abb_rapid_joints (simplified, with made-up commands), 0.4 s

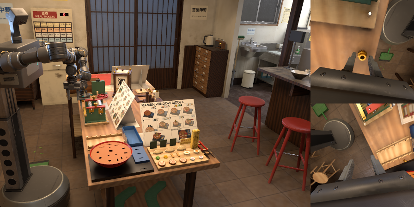R joints 107 17 -110 121 -68 7 102, 430 -120 282, -1 1 -100, 100 0 -1, 49. L joints 77 41 -125 107 -50 -21 -109, 401 305 33, 1 0 -100, -99 -15 -1, 36. Torso joints 861. Base. Camera 885 -1792 941, 7 92 -38, 100 -5 4
T_ROB_R: MoveAbsJ [107.4,17.2,-110.2,120.6,-68.3,7.1,101.9], v10, fine, tool0;
T_ROB_R: g_MoveTo 49.3;
T_ROB_L: MoveAbsJ [77.5,40.6,-125.2,107.5,-50.1,-21.5,-108.9], v10, fine, tool0;
T_ROB_L: g_MoveTo 36.3;
Set_torso [861.3];
Set_base [0.0,0.0,0.0];

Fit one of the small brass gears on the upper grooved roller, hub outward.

T_ROB_R: MoveAbsJ [107.3,17.3,-110.3,120.6,-68.3,7.1,101.8], v10, fine, tool0;
T_ROB_L: MoveAbsJ [74.8,41.2,-122.1,106.1,-51.3,-22.1,-110.1], v40, fine, tool0;
